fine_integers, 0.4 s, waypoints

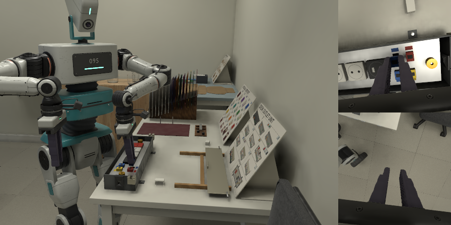R 375 -326 148, 0 0 -100, 67 -74 0, 23. L 427 -37 76, 3 13 -99, 58 -81 -9, 17. Base. Camera 1283 -777 579, -64 72 -26, 75 66 1
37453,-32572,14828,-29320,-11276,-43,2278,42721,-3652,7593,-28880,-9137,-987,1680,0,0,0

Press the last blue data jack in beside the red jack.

37454,-32568,14826,-29320,-11278,-41,2278,43030,-3669,6679,-28881,-9135,-988,0,-2,-5,1
